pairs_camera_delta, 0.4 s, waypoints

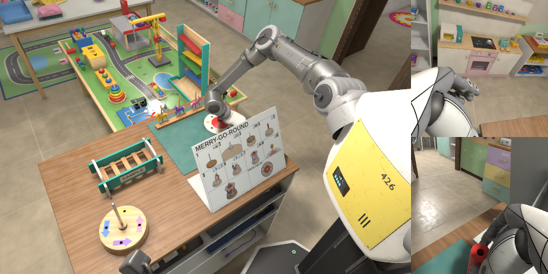R 173 -46 1312, 18 35 92, 87 37 -32, 10, tips 16 31 122, 19 68 123, 7 47 72, -11 44 64. L -149 224 401, -26 -6 96, 78 -60 17, 104, tips 9 10 133, 25 -112 135, 7 -113 135, -11 -113 131. Base. Camera 1009, 3 -68 -73

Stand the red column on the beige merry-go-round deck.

R: position x=+0 y=+0 z=+0 grip=+1 thumb thumb_x=+0 thumb_y=-1 thumb_z=+0 index index_x=+0 index_y=+0 index_z=-1 middle middle_x=+0 middle_y=+0 middle_z=+0 ring ring_x=+0 ring_y=+0 ring_z=+0 | L: position x=+0 y=+0 z=+0 rotation rx=+0.0 ry=+0.0 rz=+0.1 | base forward=+0 left=+0 turn_left=+0.0
